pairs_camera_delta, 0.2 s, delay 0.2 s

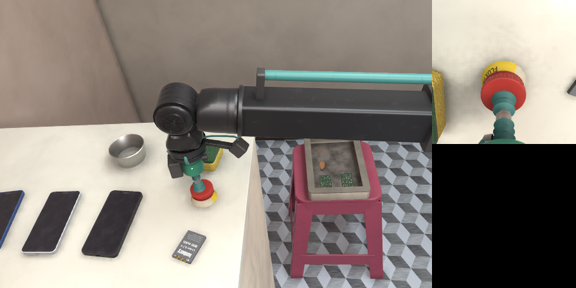R -32 85 791, 16 73 66, 10 66 -75, 0. Camera 1583, -16 -73 -66

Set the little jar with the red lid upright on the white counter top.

position x=+1 y=+4 z=+4 grip=+40
